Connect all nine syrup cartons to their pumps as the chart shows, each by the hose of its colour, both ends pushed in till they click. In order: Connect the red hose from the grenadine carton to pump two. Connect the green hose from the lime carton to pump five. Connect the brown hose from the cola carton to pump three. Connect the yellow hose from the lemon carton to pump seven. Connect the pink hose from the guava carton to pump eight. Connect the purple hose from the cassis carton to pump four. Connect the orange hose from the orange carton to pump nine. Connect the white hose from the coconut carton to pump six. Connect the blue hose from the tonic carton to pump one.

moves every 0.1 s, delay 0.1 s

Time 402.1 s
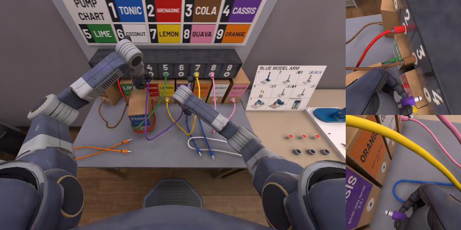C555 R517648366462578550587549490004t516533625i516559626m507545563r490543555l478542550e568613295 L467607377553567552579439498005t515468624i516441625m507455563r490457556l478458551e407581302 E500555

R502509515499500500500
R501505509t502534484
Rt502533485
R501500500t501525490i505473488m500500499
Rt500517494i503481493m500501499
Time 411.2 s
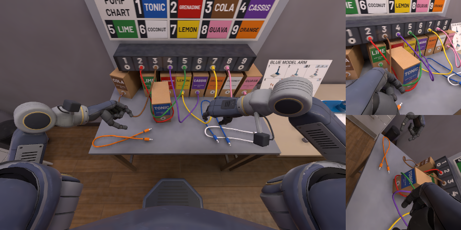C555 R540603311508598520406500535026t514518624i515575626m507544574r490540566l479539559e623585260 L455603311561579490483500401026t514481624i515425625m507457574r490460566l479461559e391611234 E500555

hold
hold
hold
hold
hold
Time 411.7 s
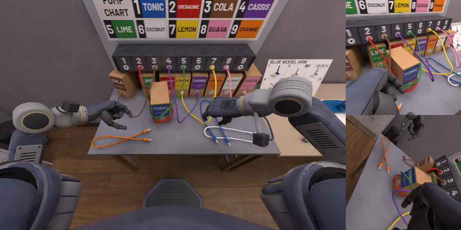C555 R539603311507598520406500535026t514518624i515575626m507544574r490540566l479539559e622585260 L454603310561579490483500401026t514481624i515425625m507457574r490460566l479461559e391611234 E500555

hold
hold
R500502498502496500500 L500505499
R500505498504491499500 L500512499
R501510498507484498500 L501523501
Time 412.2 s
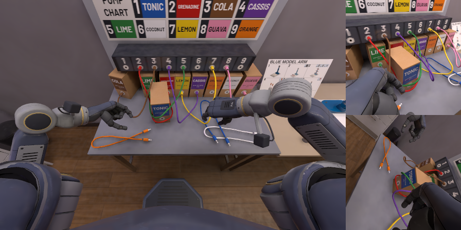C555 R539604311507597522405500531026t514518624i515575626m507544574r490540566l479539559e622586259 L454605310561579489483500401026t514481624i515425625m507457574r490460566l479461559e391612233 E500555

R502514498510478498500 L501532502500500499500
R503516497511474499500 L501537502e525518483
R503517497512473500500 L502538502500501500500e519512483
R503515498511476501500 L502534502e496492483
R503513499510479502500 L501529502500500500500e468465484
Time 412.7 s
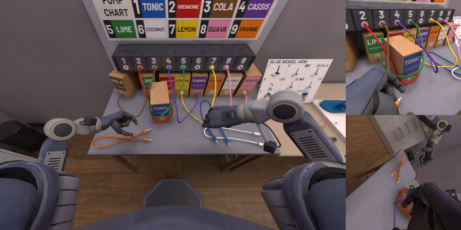C555 R540612311494591541401499487026t514518624i515575626m507544574r490540566l479539559e618597250 L455624312562578489482500402026t514481624i515425625m507457574r490460566l479461559e402620225 E500555

R502513499509479502500 L499529501e468464489
R502514499509477503500 L499534501500500499500e483479494
R504515499510477503500 L500538502e490488498
R504512500508482503500 L501538502e489488502
R502508499505487502500 L501534500500500499500e490489505
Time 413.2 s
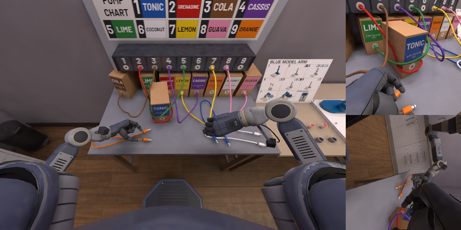C555 R541620311471582549414500449026t514518624i515575626m507544574r490540566l479539559e614605243 L455642313563577488481500402026t514481624i515425625m507457574r490460566l479461559e391607221 E500555

R501504499502493501500 L499524499e493493504
L499515499e496496503
L500507499e498498502
hold
hold
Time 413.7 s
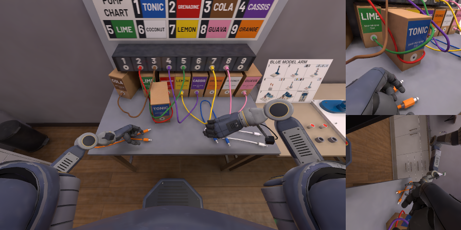C555 R541621311465580549419500442026t514518624i515575626m507544574r490540566l479539559e613607243 L455652313563576488481500402026t514481624i515425625m507457574r490460566l479461559e388604223 E500555

L500499499
hold
hold
L499499500
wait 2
L501501499
L505505501501500502500t500496500i500505500e494495508
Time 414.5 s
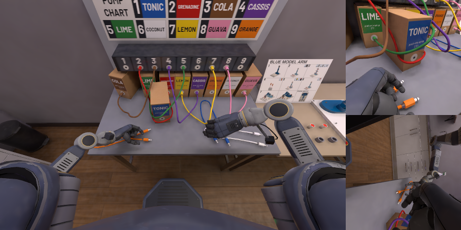C555 R541621311465580549419500442026t514518624i515575626m507544574r490540566l479539559e613607243 L455652314563576488481500402026t514481624i515425625m507457574r490460566l479461559e388604223 E500555

L509511504501499504500e489491517
L511515505501499504500t500496500i500505500e493497518
L510518505501499504500t500497500i500505500
L506517503t500497500
L502514500t500497500i500505500
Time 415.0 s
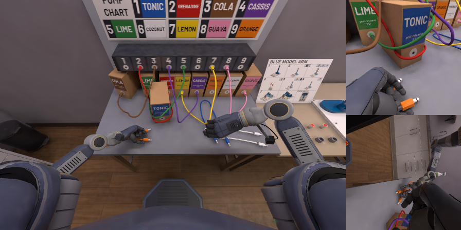C555 R541621311465580549419500442026t514518624i515575626m507544574r490540566l479539559e613607243 L460660316559580490482500402017t515477624i515431625m507457574r490460566l479461559e385603229 E500555

L499509499t500497500i500505500
L499504499t500497500i500505500
Lt500497500i500505500
L500501499t500496500i501505500
Lt500496500i501505500
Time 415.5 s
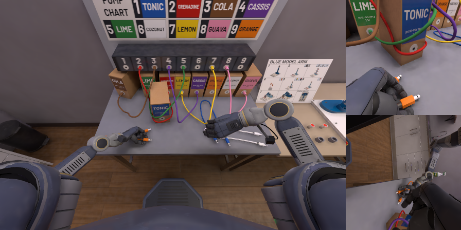C555 R541621311465580549419500442026t514518624i515575626m507544574r490540566l479539559e613607244 L459663317559580490483500402009t516472624i515439626m507457574r490460566l479461559e386605230 E500555

Lt499496500i500505500
Lt499499500i500502500
L500499499t500487496i502513495m500500498r500500499l500500499
L500492498t502475491i505524489m500500497r500500497l500500497
L501482499t502472489i505526487m500500497
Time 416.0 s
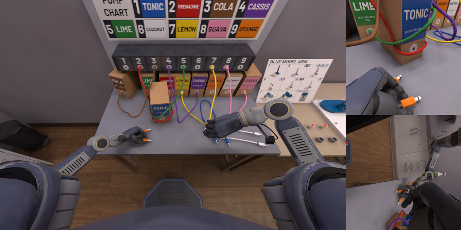C555 R541621311465580549419500442026t514518624i515575626m507544574r490540566l479539559e613607244 L459662316558581490483500402006t515470624i516443625m507457573r490460565l479461559e386605230 E500555

L504470499498499499500t502480493i504519492m500500497r500500497l501500497
L509461499495497498500t501486496i502513495m500500497r500500497
L514455498493496496500t502487496m500500497l501499498
L518451498491495495500t504484495i500517493m500500497r500500497l500500498
L520449499491494494500t504480493i503521491m500500497l500500498
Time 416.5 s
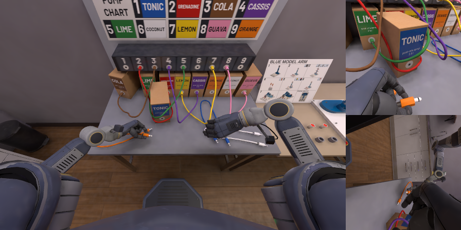C555 R541621311465580549419500442026t514518624i515575626m507544574r490540566l479539559e613607244 L465640316563576486488491401005t515469624i516442625m507456568r490460560l479460554e383601234 E500555

L520449499491494494500t504477492i504523489m500500497r500499497l500500498
L520449498490495494500t504474490i504526487m500500497l500499498
L520449497491495493500t505471488i506529485
L519450498491495493500t505469486i506529484m500499498r500499499l500499499
L519450498491496493500l500499499
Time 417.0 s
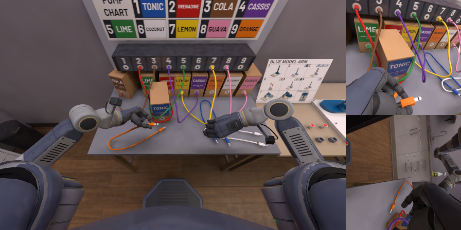C555 R541621311465580549419500442026t514518624i515575626m507544574r490540566l479539559e613607243 L476612315573565481497475403004t515469624i516443625m507456564r490459557l478459552e381597250 E500555

L520450498492496492500t505470487r500499499
L519449498492496492500
L517448498491496490500e501477533
L515448499491497487500i506530484r499498499e502480525
L513447501492498485500e503486521
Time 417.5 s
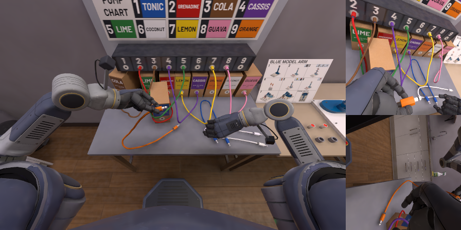C555 R541621311465580549419500442026t514518624i515575626m507544574r490540566l479539559e613607243 L486586314583551477498461408004t515468624i516442625m507455563r490458556l478459551e381588266 E500555

L512447501493499484500e506489520
L513447501493500484500e506490520
L513447501493501484500e507489520
L513447500494502484500e510489521
L513447500495503484500e512491522
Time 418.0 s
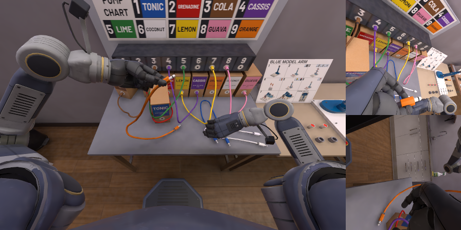C555 R541621311465580549419500442026t514518624i515575626m507544574r490540566l479539559e613607243 L493556315594521473486451414004t515469624i516443625m507455563r490457556l478458551e384579278 E500555

L514447501496503484500e514489523
L514447501497504485500e514489523
L514447500499505485500e516490523
L514448500500505485500e519489523
L512451500500505487500e518488521
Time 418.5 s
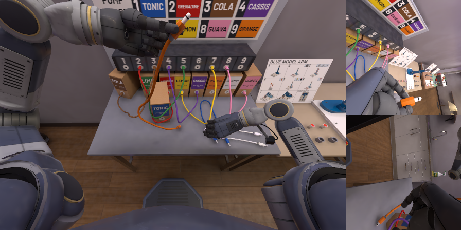C555 R541621311465580549419500442026t514518624i515575626m507544574r490540566l479539559e613607243 L501526316593493465466454418004t515469624i516443625m507455563r490457556l478458551e391573290 E500555

L510455500501504489500t506470487e517486518
L506465500
L501475499500501498500t506473489i505527487
L499481498500500499500t505476491i504524489
L499483498t504484495i503516493m500499499l500499499
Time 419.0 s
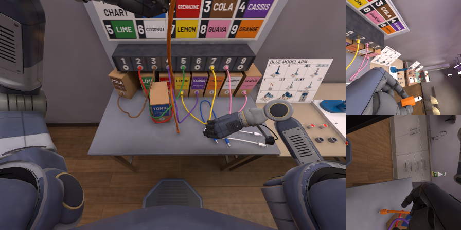C555 R541621311465580549419500442026t514518624i515575626m507544574r490540566l479539559e613607243 L504506316590482460456459420005t516469624i516442625m507455563r490457556l478458551e398565299 E500555

L499493499t503488496i501514494
L500504499
L500510499i502514495l501500500
L499509499
L499506498
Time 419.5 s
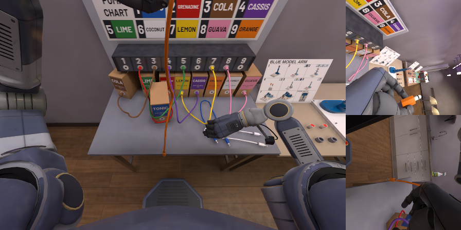C555 R541621311465580549419500442026t514518624i515575626m507544574r490540566l479539559e613607243 L505506316590481460456459420006t518469624i516442625m507454562r490456555l478458550e399564299 E500555

hold
hold
hold
hold
hold
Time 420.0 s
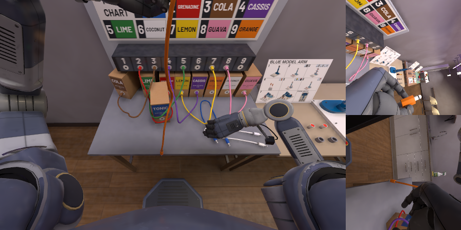C555 R541621311465580549419500442026t514518624i515575626m507544574r490540566l479539559e613607243 L505507316590481460456459420006t518469623i516442625m507454562r490456555l478458550e398565299 E500555

hold
hold
hold
hold
Lt501487497
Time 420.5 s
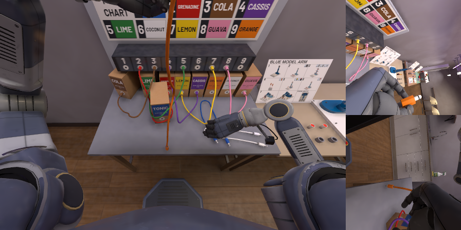C555 R541621311465580549419500442026t514518624i515575626m507544574r490540566l479539559e613607243 L505507316590481460456459420006t518469623i516442625m507454562r490456555l478458550e398565299 E500555

hold
hold
hold
hold
hold
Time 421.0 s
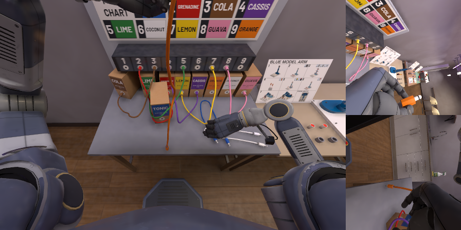C555 R541621311465580549419500442026t514518624i515575626m507544574r490540566l479539559e613607243 L505507316590481460456459420006t517469624i516442625m507454562r490456555l478458550e398565299 E500555

hold
hold
hold
hold
hold
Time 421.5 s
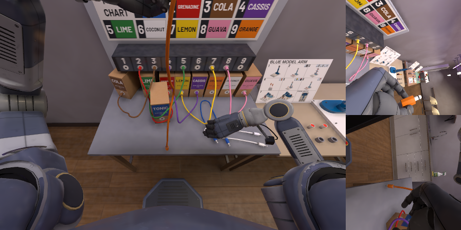C555 R541621311465580549419500442026t514518624i515575626m507544574r490540566l479539559e613607243 L505507316590481460456459420006t517469624i516442625m507454562r490456555l478458550e398565299 E500555

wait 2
R499500498
R495504496501497501500
R490510494501493503500
R482519490502488505500
R475527486502484507500e487516499
